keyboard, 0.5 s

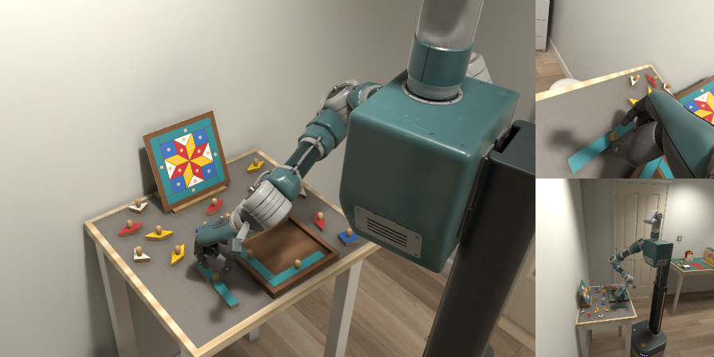R -82 866 826, 0 100 0, -93 0 38, 16, tips 15 25 125, 15 68 125, 7 44 74, -10 40 66, -21 39 59. Camera 923, 2 61 80, 100 -3 0

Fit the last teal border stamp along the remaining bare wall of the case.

> d1 f24 x15 thumb 0 9 0 index 0 -9 0
